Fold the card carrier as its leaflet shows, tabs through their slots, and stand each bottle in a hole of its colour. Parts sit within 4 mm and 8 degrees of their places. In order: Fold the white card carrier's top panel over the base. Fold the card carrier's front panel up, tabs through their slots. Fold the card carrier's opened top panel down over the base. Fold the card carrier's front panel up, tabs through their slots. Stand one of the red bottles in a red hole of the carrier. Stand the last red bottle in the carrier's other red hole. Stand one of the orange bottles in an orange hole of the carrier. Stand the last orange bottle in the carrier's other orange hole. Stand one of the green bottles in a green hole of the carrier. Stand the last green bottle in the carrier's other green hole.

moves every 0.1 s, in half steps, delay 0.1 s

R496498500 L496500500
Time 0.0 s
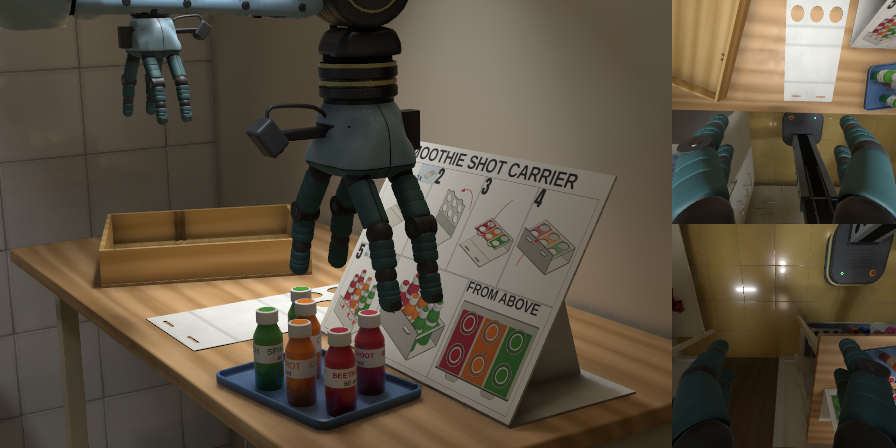C512 R504553452500600500447500585112t519434631i519566631m481566631r481434631e429496433 L434540641500600500553500415112t519566631i519434631m481434631r481566631e358498648

B503502500
B512508499
L499500504 B523516497
B534523495
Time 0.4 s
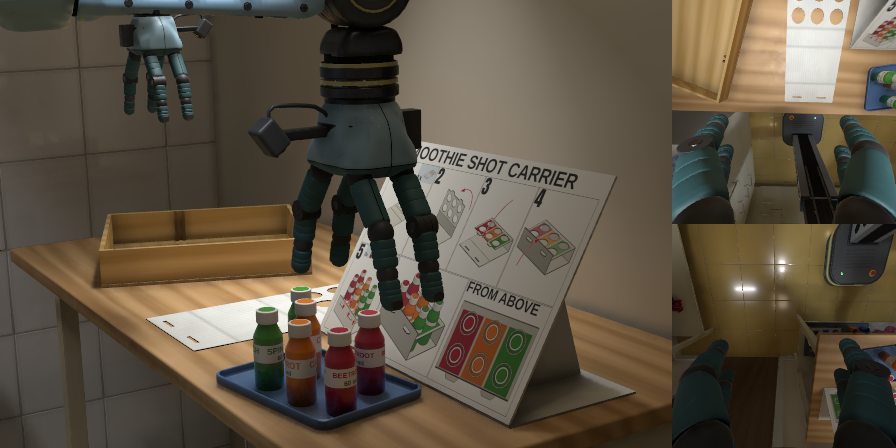C512 R505553455500600501448500585112t519434631i519566631m481566631r481434631e432496439 L436539644500600501552501415112t519566631i519434631m481434631r481566631e361498654

B542528495
B548532495
B550533494
B548533494
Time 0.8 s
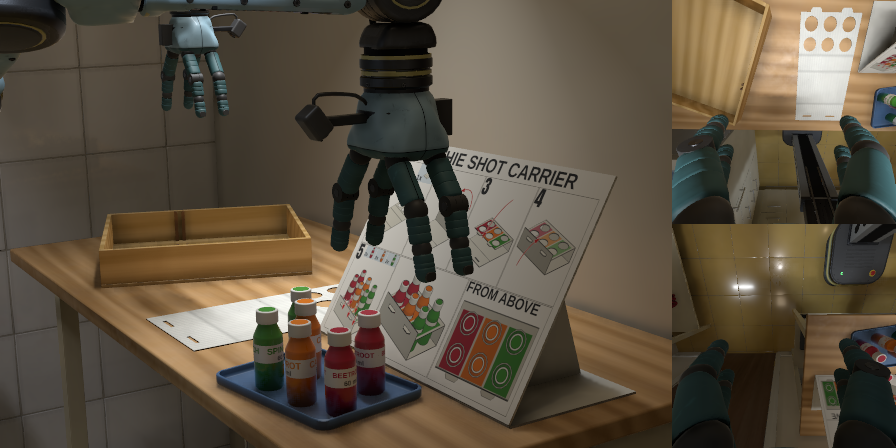C512 R514553474500600500449500586112t519434631i519566631m481566631r481434631e438496453 L447540664500600500551500414112t519566631i519434631m481434631r481566631e370498669

B544530495
B538525495
B529519496
B518512498
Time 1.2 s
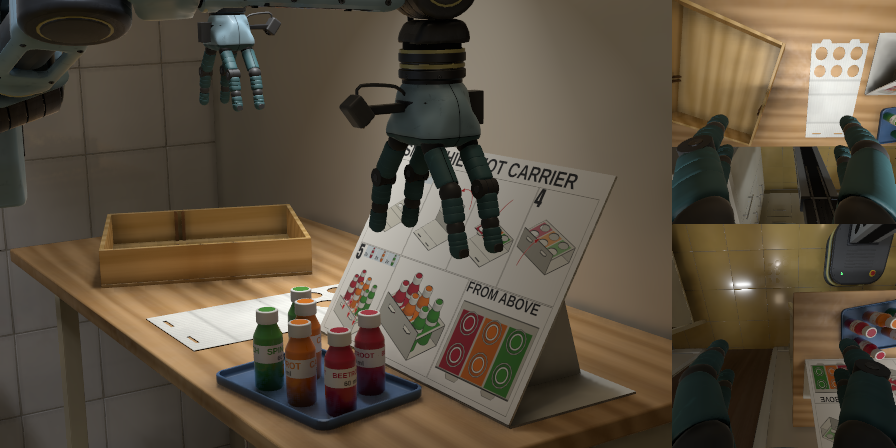C512 R522553491500600500450500587112t519434631i519566631m481566631r481434631e446496473 L458540683500600500550500413112t519566631i519434631m481434631r481566631e382498690

hold
hold
hold
hold
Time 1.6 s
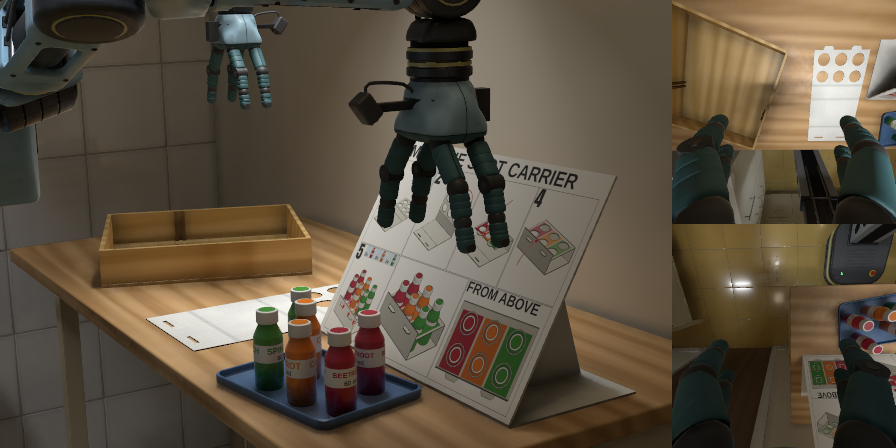C512 R523553492500600500450500587112t519434631i519566631m481566631r481434631e447496477 L459539684500600500550500413112t519566631i519434631m481434631r481566631e384498695

hold
hold
hold
hold
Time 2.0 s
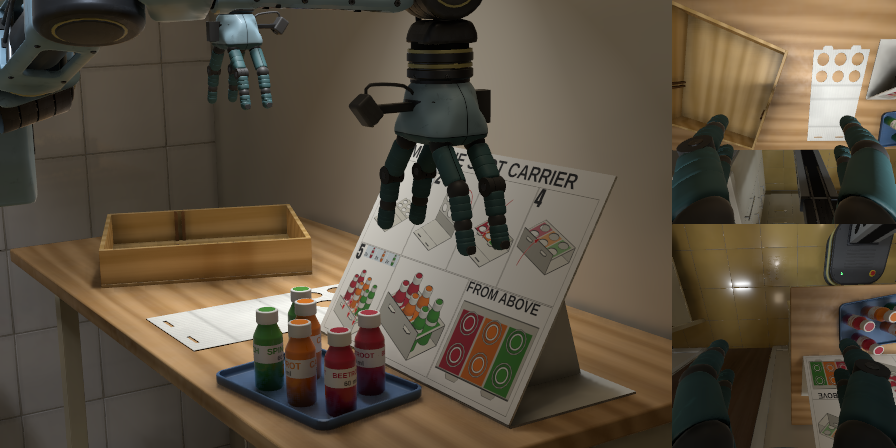C512 R523553493500600500450500587112t519434631i519566631m481566631r481434631e448496477 L460540685500600500550500413112t519566631i519434631m481434631r481566631e385498695

hold
hold
hold
hold
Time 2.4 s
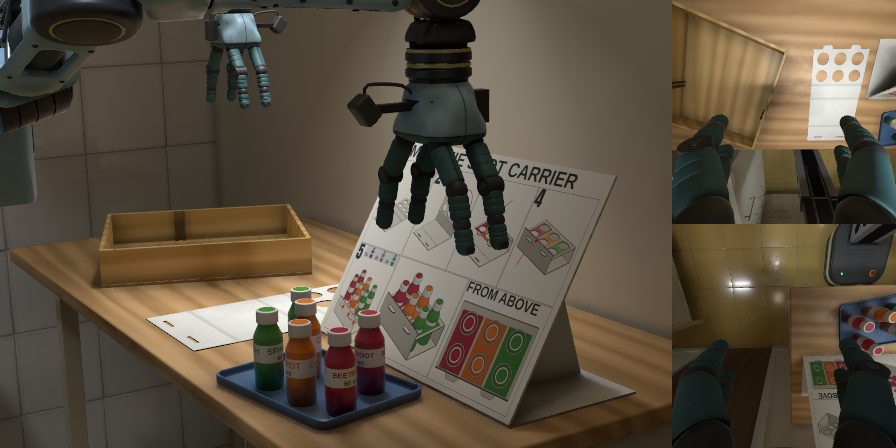C512 R523553493500600500450500587112t519434631i519566631m481566631r481434631e448496477 L460540684500600500550500413112t519566631i519434631m481434631r481566631e385498695

hold
hold
R493504502
R488516504501500503500e499512496
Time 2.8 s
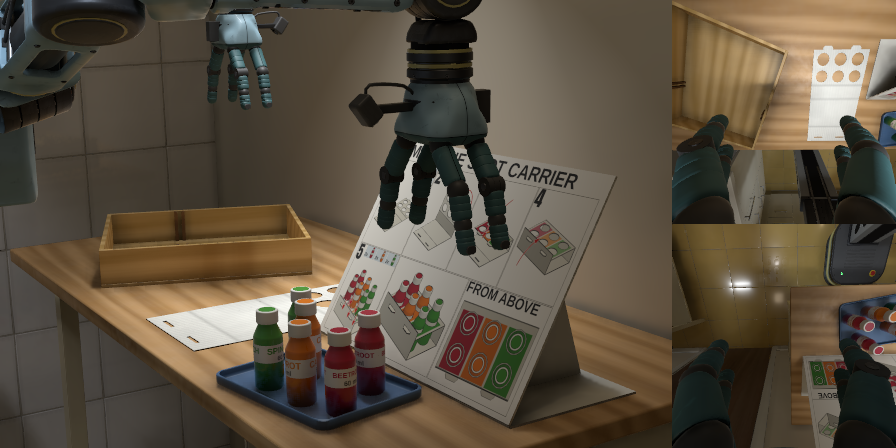C512 R523553493500600500450500587112t519434631i519566631m481566631r481434631e448496477 L460540685500600500550500413112t519566631i519434631m481434631r481566631e385498695

R480534514503500503500e500532487
R473552529506500506500e501548484
R469568548508498509500e506564483
R466580575508494509500e513574487
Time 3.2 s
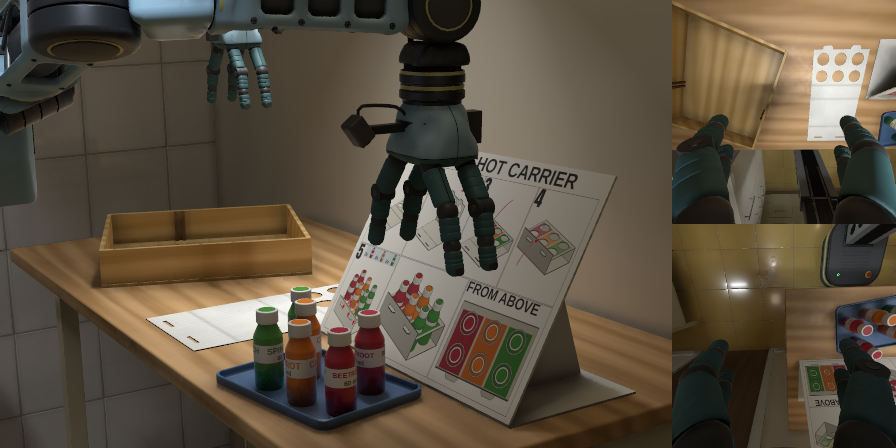C512 R520559496497600502450497587112t519434631i519566631m481566631r481434631e447500476 L460540685500600500550500413112t519566631i519434631m481434631r481566631e385498695

R464582606508486507500e525582496
R465576640507478504500e538586507
R463560669506470500500e548582521
R463540688503464492500e560578535
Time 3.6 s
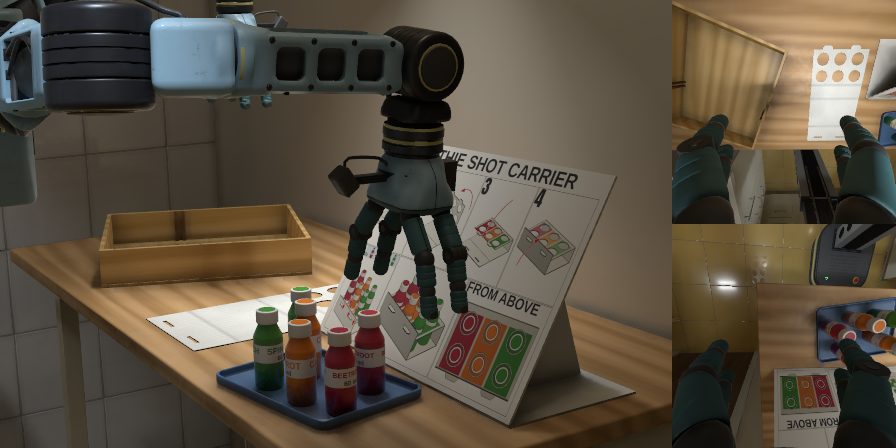C512 R515573513493600506444491582112t519434631i519566631m481566631r481434631e450512474 L460540685500600500550500413112t519566631i519434631m481434631r481566631e385498695

R462516696501460485500e570570549
R458494695498456476500e574550561
R457474682495456471500e574516568
R455462662493456466500e570488568
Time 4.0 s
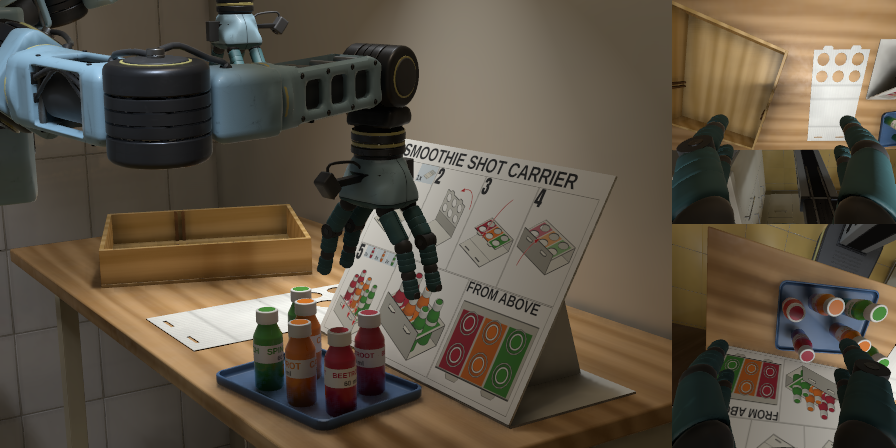C512 R509576545500600504426498567112t519434631i519566631m481566631r481434631e460524481 L460540685500600500550500413112t519566631i519434631m481434631r481566631e385498695

R456456635493460464500e560472565
R459456607493466466500e548468557
R465460579493474470500e536468548 Le503498497
R473470554496480475500e525472538
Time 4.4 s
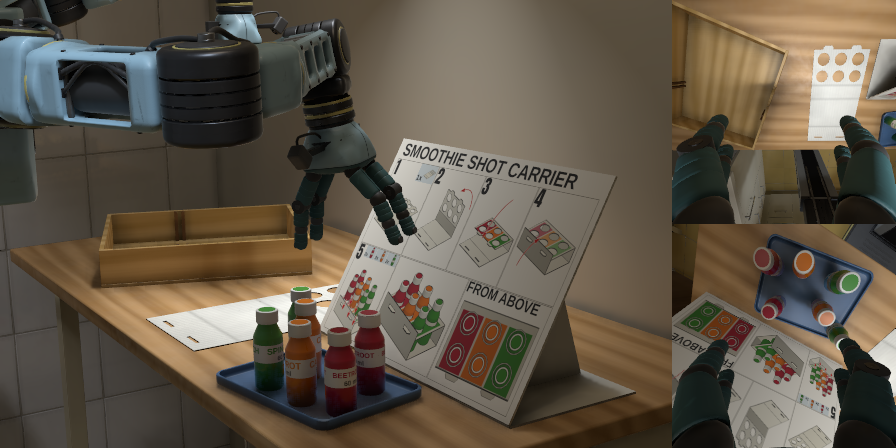C512 R503569567520598501414516549112t519434631i519566631m481566631r481434631e471521492 L460540685500600500550500413112t519566631i519434631m481434631r481566631e385498695

R483480532497488484500
hold
hold
hold
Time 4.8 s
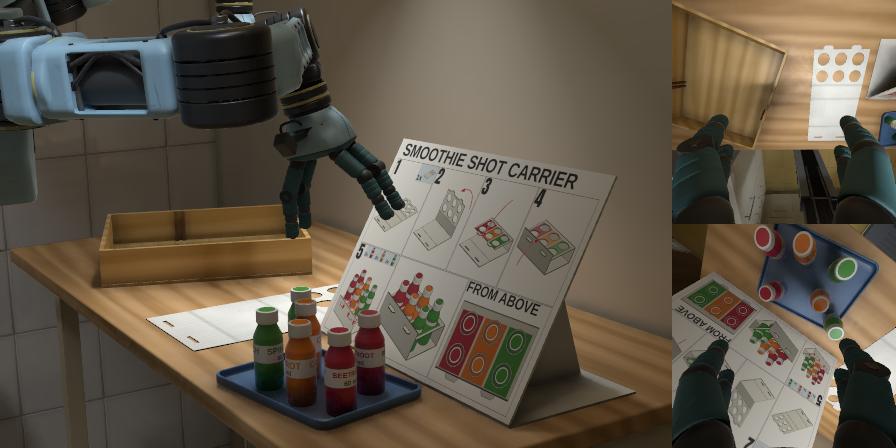C512 R501566573528596501413525543112t519434631i519566631m481566631r481434631e474518497 L460540685500600500550500413112t519566631i519434631m481434631r481566631e385497695

hold
hold
hold
R494498498
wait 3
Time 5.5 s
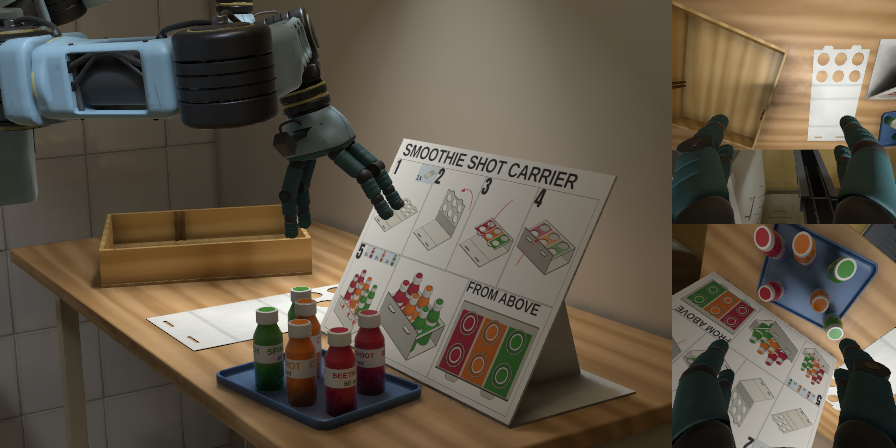C512 R501566573528596501413525543112t519434631i519566631m481566631r481434631e474518497 L460540685500600500550500413112t519566631i519434631m481434631r481566631e385497695

hold
R490500509501494498500t500512500i500488500m500488500r500512500 L496508494497500497500t500488500i500512500m500512500r500488500
R483500519500488494500 L496516488493500496500
R474502533499480491500t500511500i500489500m500489500r500511500 L495526484489500494500t500489500i500511500m500511500r500489500
R466504543498476489500t500510499i500490499m500490499r500510499 L494532479487500494500t500489499i500510499m500510499r500489499
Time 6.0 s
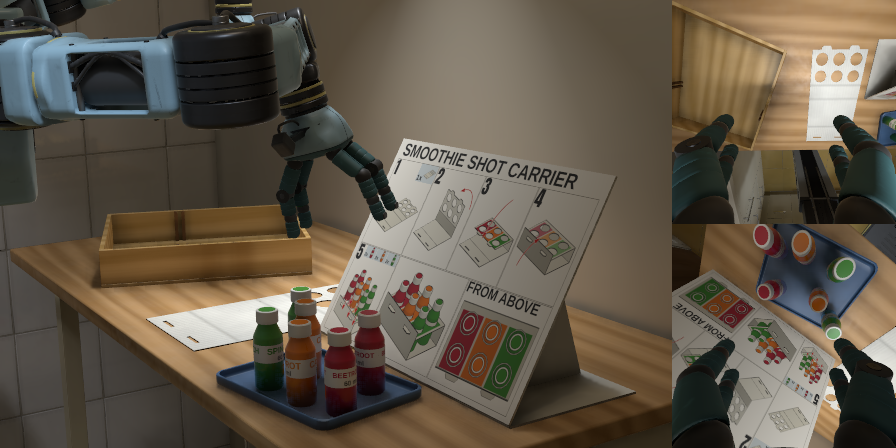C512 R500566574529596502412526541098t519443632i519558632m481558632r481442632e474518497 L460541684501600499550498413099t519557632i519442632m481442632r481558632e384498695

R463506553496472486500t500511500i500490500m500490500r500510500 L494542475484500490500t500489500i500511500m500511500r500489500
R460508560497468484500t500511500i500489500m500489500r500511500 L493550470480500489500t500489500i500511500m500511500r500489500
R460510567497466484500t500512500i500489500m500489500r500511500 L491556465479500488500t500488500i500512500m500512500r500488500
R463512572497464484500t500511500i500489500m500489500r500511500e525498568 L491558463477500486500t500488500i500511500m500511500r500489500
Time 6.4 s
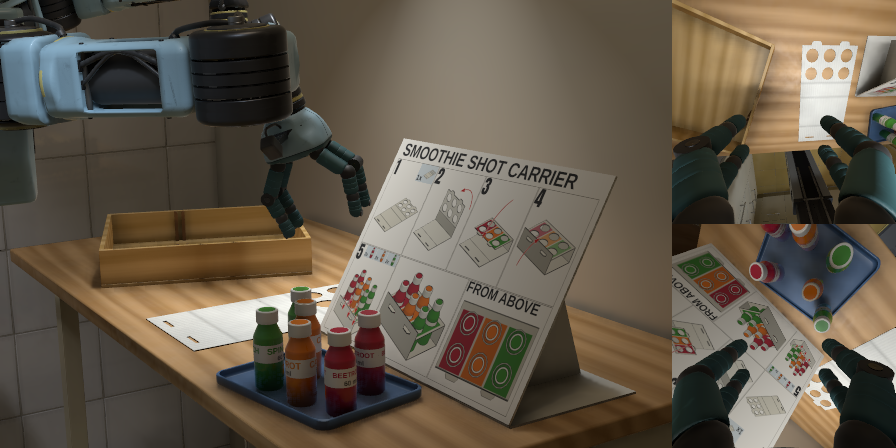C512 R494567584537593505409534524071t519458631i519544631m481544631r481455631e479518506 L459549679506599489549487414071t519542631i519456631m481456631r481544631e380503699

R467518578495464484500t500512500i500489500m500489500r500511500e527498577 L491558463475498485500t500494500i500511500m500511500r500489500
R471522583495464484500t500512500i500489500m500489500r500511500 L491560463475498485500t500495500i500505500m500505500r500495500
R476526589497466484500t500512500i500488500m500488500r500512500 L492560461475500485500i500505500m500505500r500495500
R482532595499466485500t500506500i500488500m500488500r500512500 L492562461475500485500t500496499i500505499m500505499r500495499
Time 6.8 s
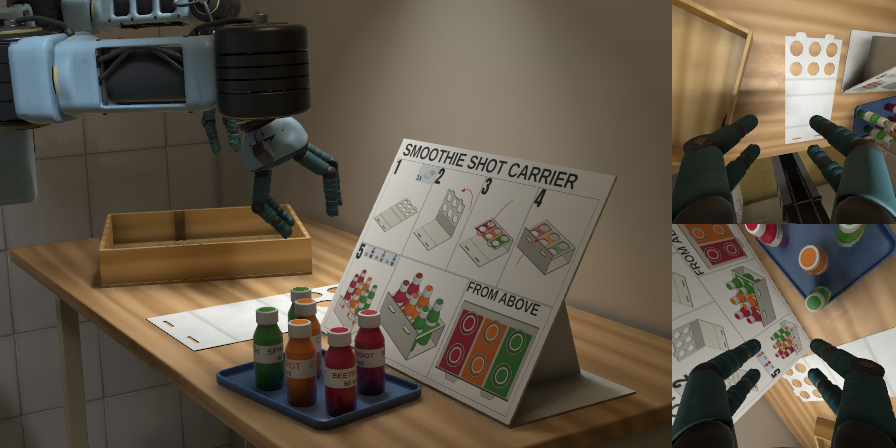C512 R490570595543590510410542507047t519470631i519534632m481534632r481466632e482518515 L459557674513597478548474416052t519534631i519466631m481466631r481534631e376508701

R490536598499466485500t500505500i500494500m500494500r500506500 L492562461475500485500t500490498i500515497m500515497r500485497
R497538601499468485500i500494500m500494500r500506500 L492562461475500485500t500496499i500505499m500505499r500495499
R502540600499470485500t500507498i500492497m500492497r500508497 L493562459475500485500t500502501i500498501m500498501r500502501
R508544600498472487500t500501499i500498499m500498499r500502499e497512588 L493562459477498486500
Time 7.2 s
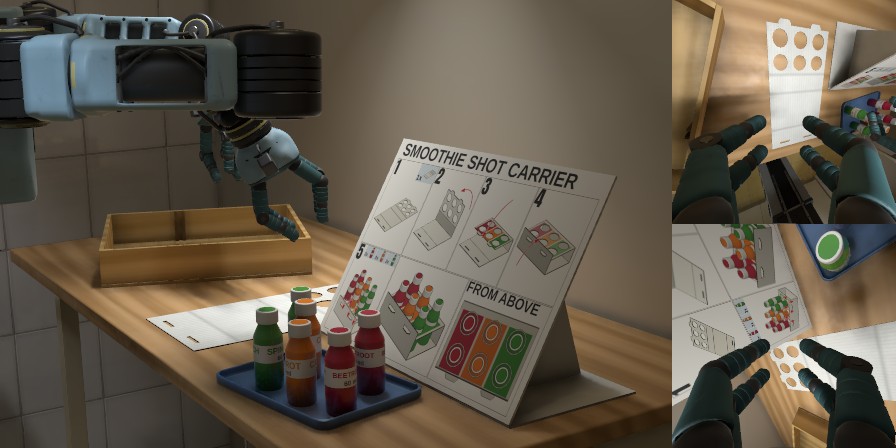C512 R488575612548586517414550489029t519478631i519524632m481524632r481476632e484520530 L458568667521591465545459421034t519526630i519475630m481475630r481525630e371514703

R513546598498474487500t500499500i500499500m500499500r500501500e493518582 L492562461477498486500i500495501m500495501r500505501
R519546598498476489500t500498501e489518583 L492562461475498485500
R523548594499478489500 L493562459475500485500
R527548594501480492500 L493562459475500485500
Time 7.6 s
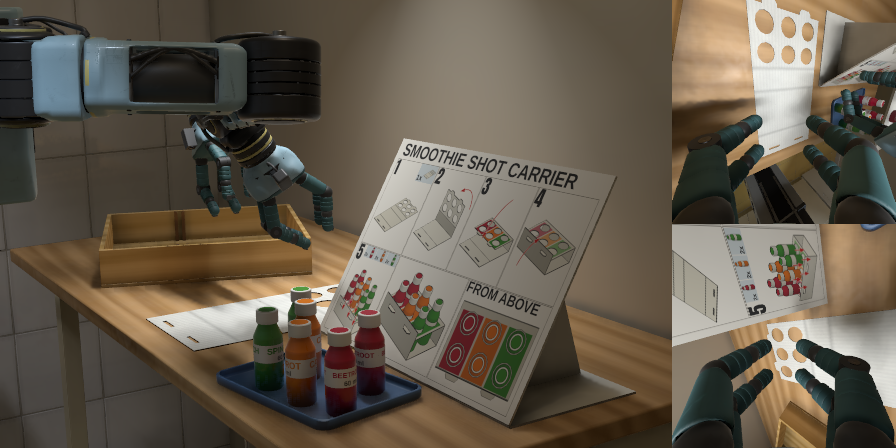C512 R490583629551583522420555475025t519480631i519520631m481520631r481480631e483523544 L457578661528584453542445428045t519531631i519469631m481469631r481530631e368521704

R532550591501482492500 L495560460477500486500
R535550590501484492500 L494560462477498488500
R538550587501486492500 L494560462477498488500
R538548585500486494500 L493556464479498487500
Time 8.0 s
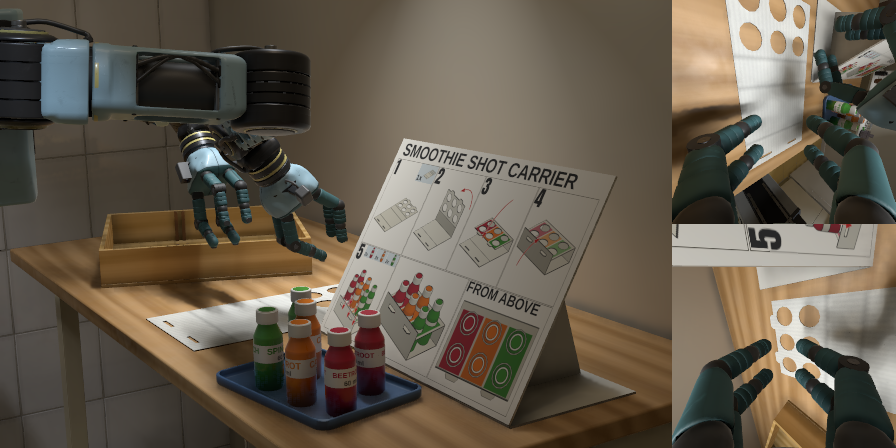C512 R495591645552581527426558466025t519480631i519520631m481520631r481480631e480528557 L457588654534574442537433436046t519531631i519469631m481469631r481531631e366528704

R539546579500488494500 L494550468481500487500
R537542570502490494500 L495540473484500490500
R531536557501492496500 L496534475488500492500
R526526543503494497500 L496526480489500494500
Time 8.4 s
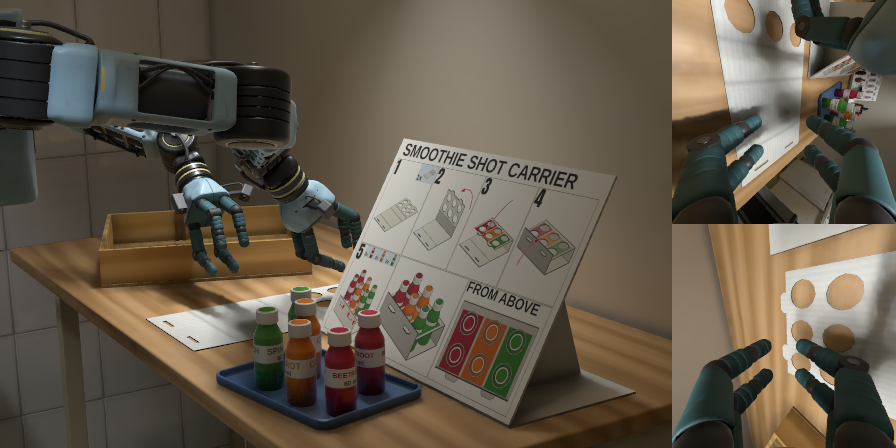C512 R501600659552580530431560461025t519480631i519520631m481520631r481480631e473533569 L456597649539564434533423445046t519531631i519469631m481469631r481531631e365535703

R517516525 L499518485
L499508491
hold
hold
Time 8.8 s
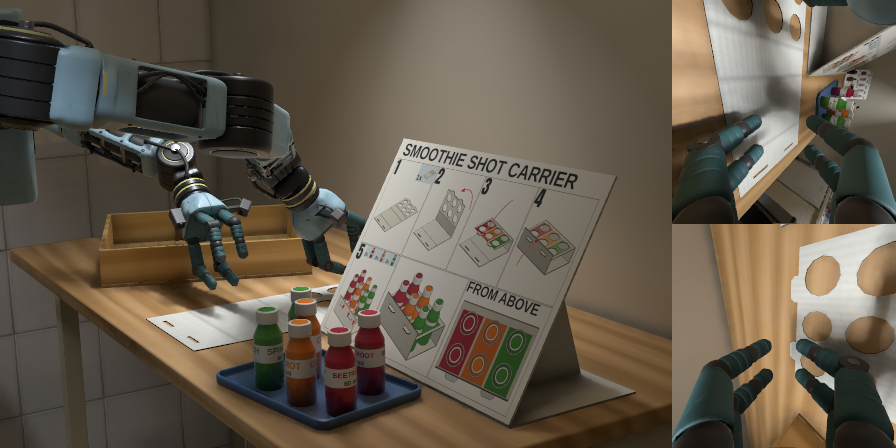C512 R504603665553579532432561459025t519480631i519520631m481520631r481480631e468536574 L456601647541560431531420448046t519531631i519469631m481469631r481531631e365538702

hold
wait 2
R500498494 L498498495
hold
hold
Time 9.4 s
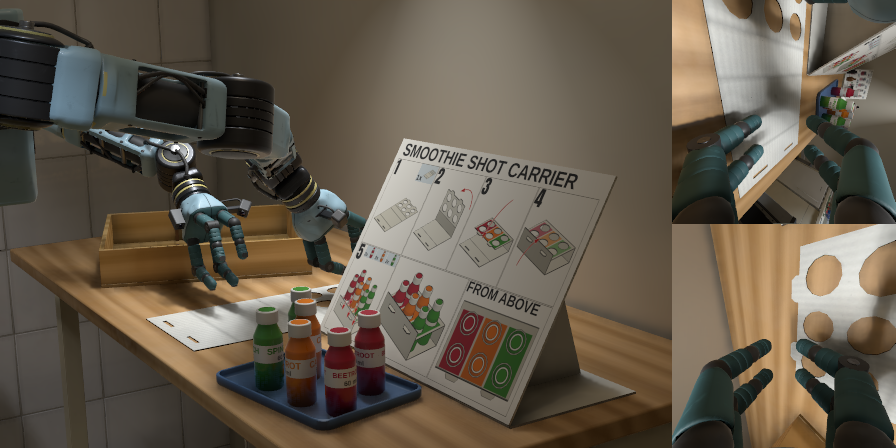C512 R504603665553579532432562460025t519480631i519520631m481520631r481480631e469536574 L456601646541560431531420448046t519531631i519469631m481469631r481531631e364538702

hold
hold
R501512498 L504512489
R503524499 L508526482
R505534498498502499500 L509540480
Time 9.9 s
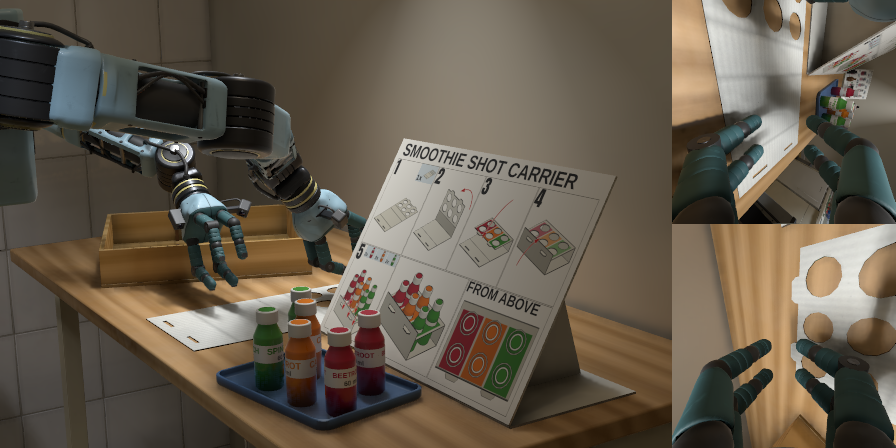C512 R505604665553579532432562460025t519480631i519520631m481520631r481480631e469536574 L456601646541560431531420448046t519531631i519469631m481469631r481531631e365539702

R505534498 L510544484
R503532497 L504542489
R503528499 L500536494e515514493
R508518503 L499524496
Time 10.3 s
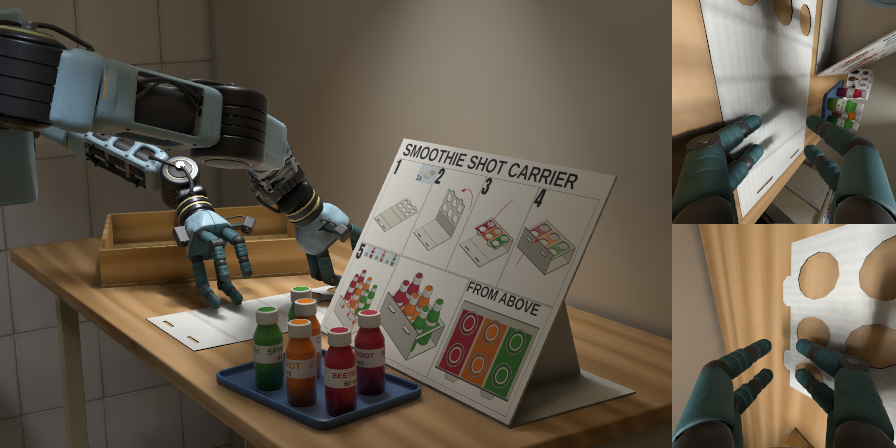C512 R506610665553579531432561460025t519480631i519520631m481520631r481480631e466540576 L457608644540560431531420448046t519531631i519469631m481469631r481531631e368543700

R511510504 L499516496
R513502505 Li500494501m500494501
R514502503i500501500m500501500 L500508494500500500500i500492502m500492502
Li500490502m500490502
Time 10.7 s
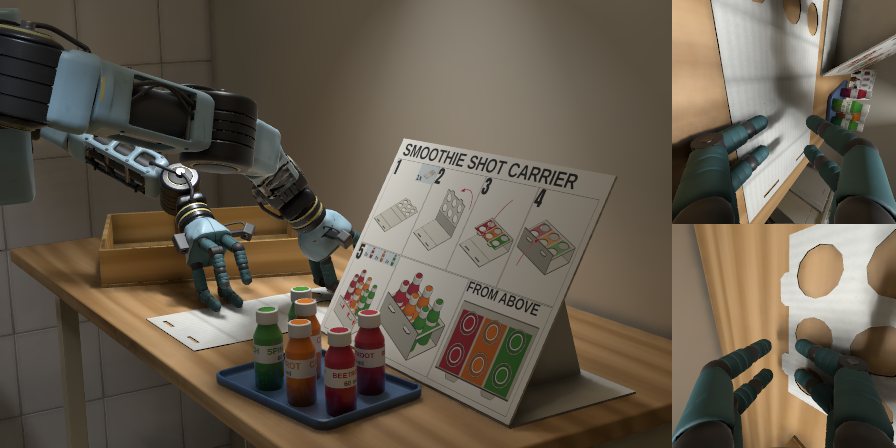C512 R507612666553579531432561459024t519480631i519519631m481519631r481480631e463541578 L457610644541560432531420448039t519531631i519476630m481476630r481531631e369543700

Rm500501500 Li500488502m500488502
Rm500501501 Li500487502m500487502
Ri500501501 Li500486502m500486502
Li500485502m500484502
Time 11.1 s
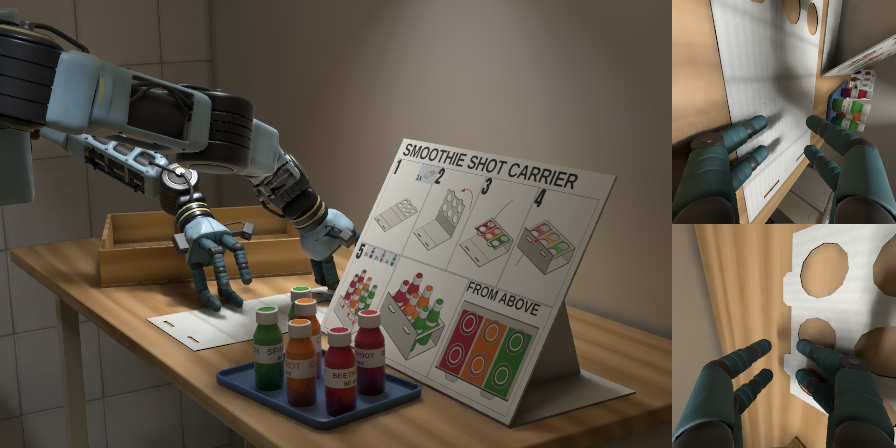C512 R507611666553579531432561459025t519480631i519521631m481521631r481480631e462541579 L457610644541561432530420448040t519531631i519475630m481475630r481531631e369543700

Li500484502m500483502
R507500498504500493500 Li500483502m500482502
R505496498510500482500 Li500482501m500482502
R505492498516500472500 Li500481501m500481502
R502488494521500465500i500499500 Li500480501m500480502
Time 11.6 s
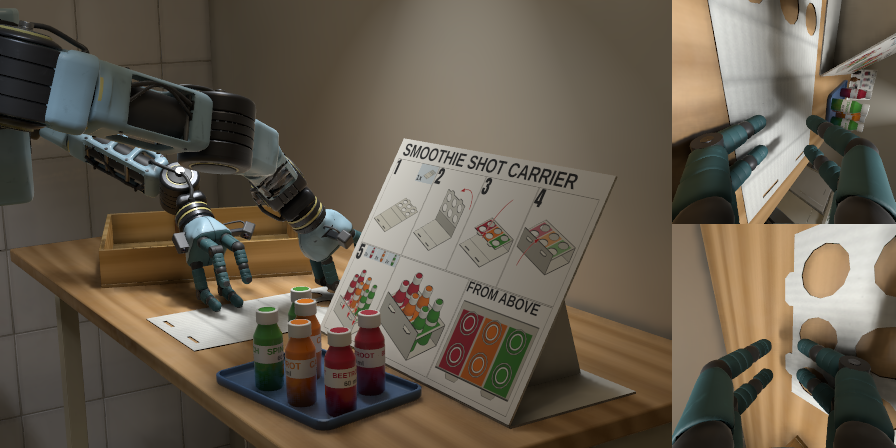C512 R507611666558574534437567462027t519480631i519523632m481523632r481480631e464541577 L457609644541561432530420448041t519531631i519473631m481474630r481531631e369542700

R500482494522500465500e518492483 Li500480501m500479502
R498472493519498469500i500495499m500495499e518478489 Li500479501m500478501
R498460493515500475500i500494499m500494499e517468493 Li500479501m500478501
R496446492510500484500i500493499m500493499e521462488 Li500478501m500477501
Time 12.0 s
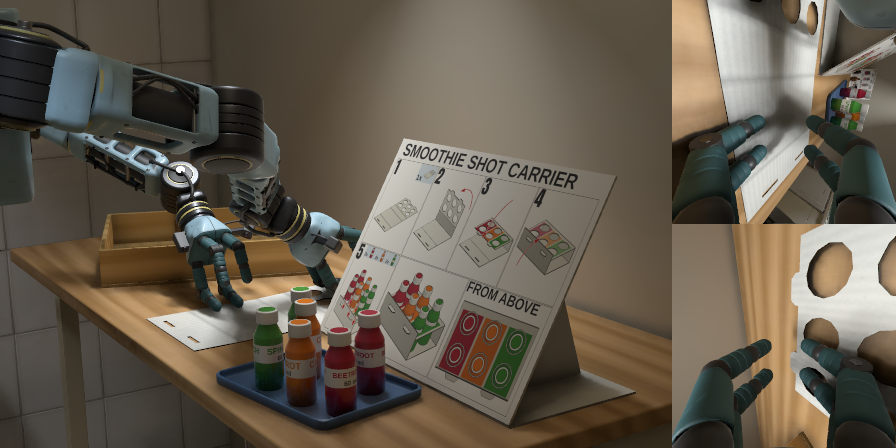C512 R506607666569560541449580469029t519480631i519525632m481525632r481480631e466540575 L457609644541561432530420448042t519531631i519472631m481473631r481531631e369542700

R492434491i500492498m500492498e525456483 L499514496i500478500
R487424487504500495500i500492498m500492498e528450480 Li500477500m500476501
R481418483i500492498m500491498 Lm500476500
R472414478i500492498 Li500476500m500475500
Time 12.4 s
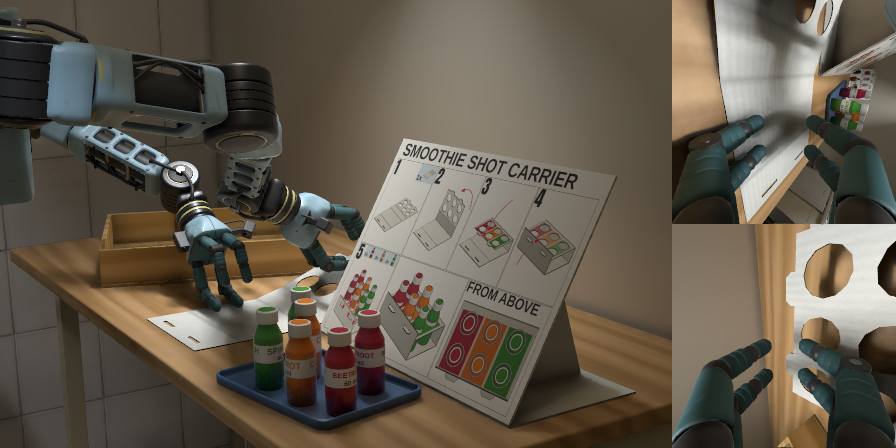C512 R504597664571556543452583471027t519480631i519523632m481524632r481480631e470533573 L457609644541561432530420448043t519531631i519472631m481472631r481531631e369542700

R463416472i500491498m500491498 Lm500475500
R454420467502502494500m500491498 Lm500474500
R447428463503502491500i500491498m500490498 Li500475500
R442438459507500486500 Li500475499m500474499
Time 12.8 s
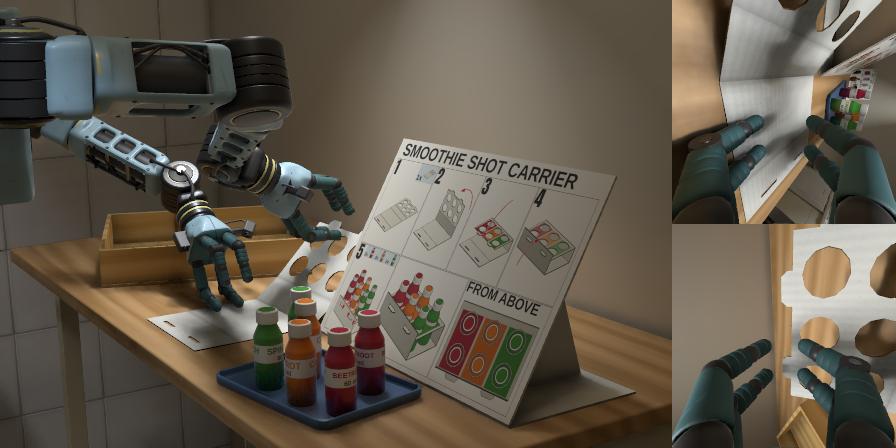C512 R496584660572555543453584472026t519480631i519522632m481523632r481480631e475525568 L458609644541561432530420448043t519531631i519471631m481472631r481531631e369542700

R438448458511500480500i500491497m500490497e506466494 Lm500473499
R436460457515500475500i500491497m500490497e495458509 Li500474499
R440470460517502474500i500490497e489464520 Li500474499m500473499
R443478462518502472500m500489496e481468530 Li500474499m500472499
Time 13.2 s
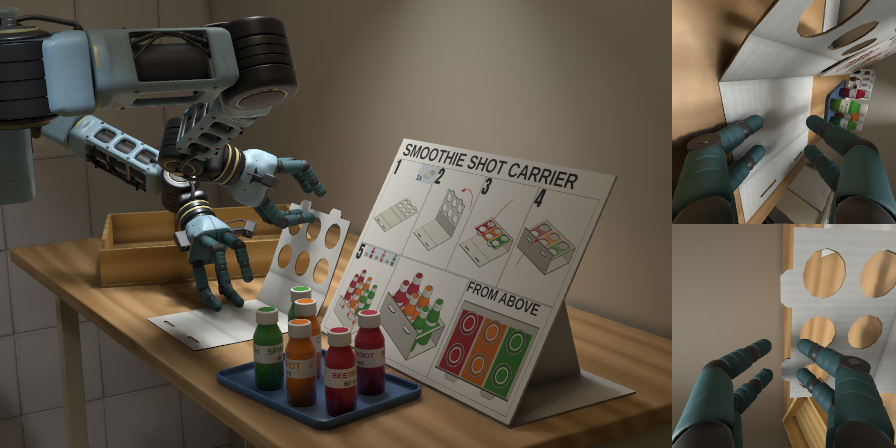C512 R484576652578542547464591478025t519480631i519521631m481522632r481480631e475518568 L458609644541560432530420448044t519531631i519471631m481471631r481531631e369542700

R455484470514500477500e479474531
Li500474499
R491492490 Li500473499m500472499
hold
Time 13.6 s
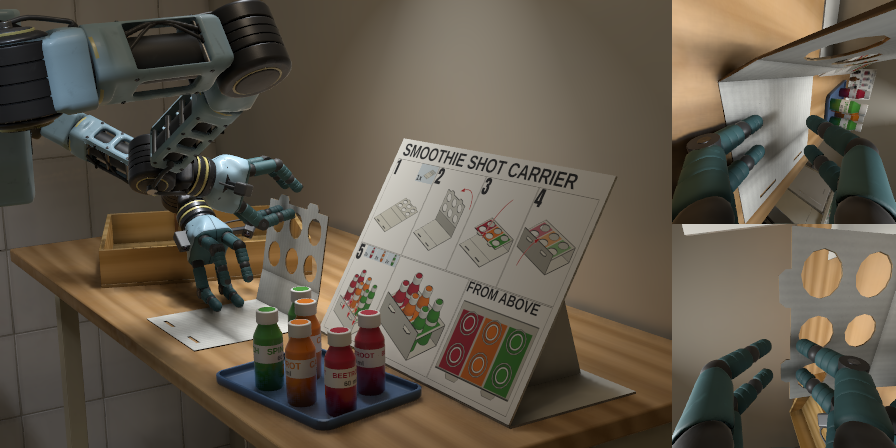C512 R479575649581532549472595483025t519480631i519521631m481521631r481480631e473515571 L458609643541560432530420448044t519531631i519470631m481470631r481531631e369542700

R501494496 Lm500471499
Rm500489496
Rt500494500i500497498m500495497r500494500 Li500472499
R501502496497502503500t500484500i500509499m500507498r500484500 Lm500470499
R501512496492502510500i500512499m500509498
R511520498486500523500i500513500m500511499
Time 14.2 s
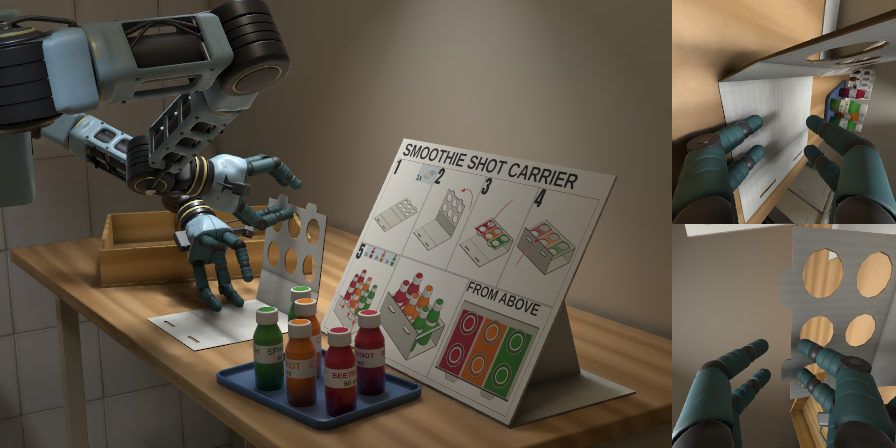C512 R479574649581532549472595483033t519473631i519522630m481523631r481474631e473515571 L458609643541560432530420448045t519531631i519470631m481470631r481531631e369542700

R524522504481500531500i500509501m500510501
R533520507478500539500 Li500472499m500470499
R537520509478500541500i500503501
R540520507477500543500
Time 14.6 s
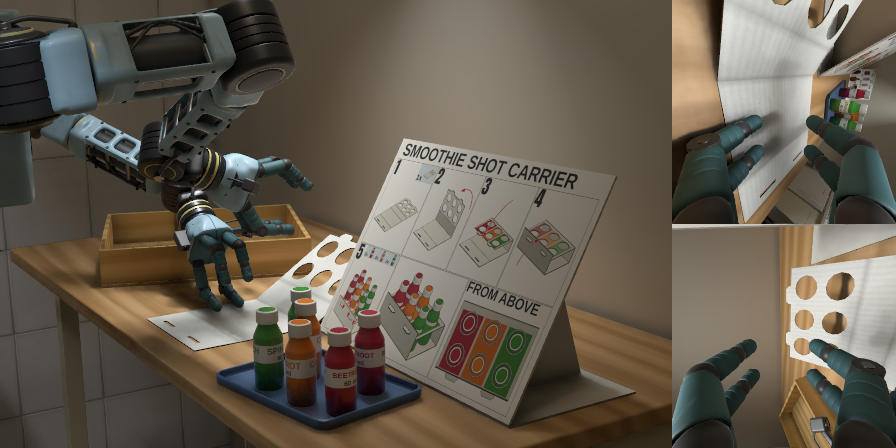C512 R481578649575548544459587475054t519464631i519534631m481534630r481464631e475515568 L458609643541560432530420448045t519531631i519470631m481470631r481531631e369542700

R541520510475498542500i500501500 Li500472498m500470498
R541520510475498542500
R541520510475500542500 Li500472498m500470498
R541520510477500543500
